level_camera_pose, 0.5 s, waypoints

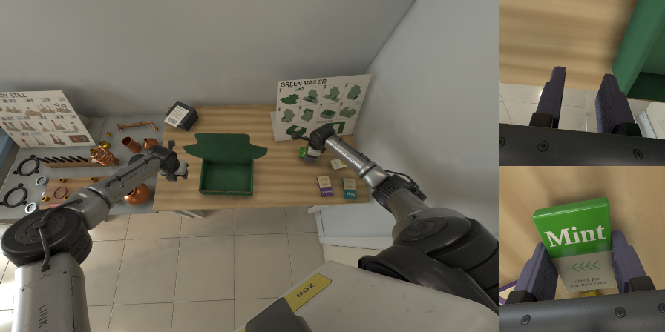R 300 830 389, 0 100 0, 24 0 97, 54. L -292 736 247, 0 100 0, 100 0 -4, 34. Base. Head -31 69. Camera 1654, 0 93 36, 100 0 0
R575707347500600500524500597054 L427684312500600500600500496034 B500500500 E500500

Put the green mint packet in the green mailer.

R539691320500600500569500572049
